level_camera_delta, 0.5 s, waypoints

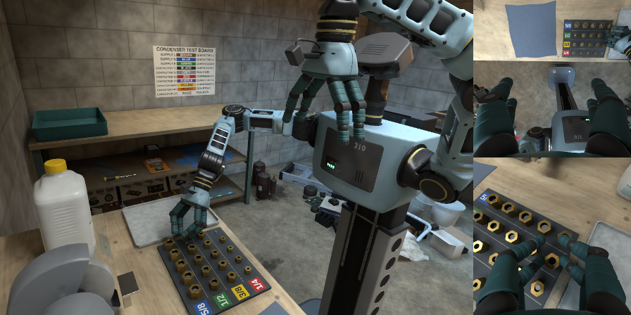R -130 523 678, -31 77 -56, -88 0 48, 18, tips 19 -17 131, 19 17 131, -19 18 132, -19 -19 132. L 152 128 478, 0 100 0, -52 0 86, 112, tips 19 66 131, 19 -66 131, -19 -66 131, -19 66 131. Base. Camera 581, 2 38 92, 100 -5 0

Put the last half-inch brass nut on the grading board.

R500508500500502500501t500500500i500500500m500496498r500505499 L500500500500500500500 B500500500
